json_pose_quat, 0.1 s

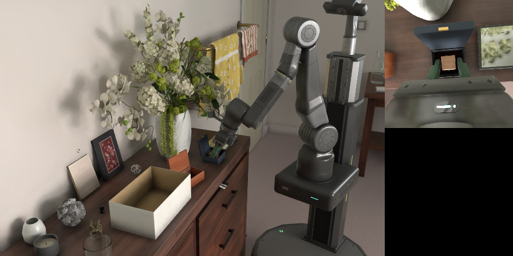R 348 -308 26, 12 -41 -91, -96 -28 0, 41. Camera 1530 596 731, -70 -61 -37, -65 76 -2
{"arm": {"position": [0.348, -0.308, 0.026], "rotation": [0.130, 0.779, -0.588, 0.174], "gripper": 0.041}}

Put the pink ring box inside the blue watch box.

{"arm": {"position": [0.347, -0.307, 0.030]}}
